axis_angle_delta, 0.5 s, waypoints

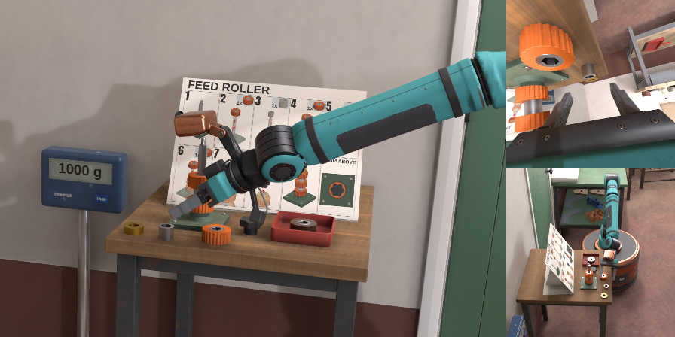R 865 295 69, 80 17 -58, -21 98 0, 70. Base. Camera -6 1515 528, 49 -83 -24, -85 -52 6

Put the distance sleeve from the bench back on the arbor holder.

position: 0.7 0.2 -1.0; gripper: 5.1
base: 0.0 0.0 0.0
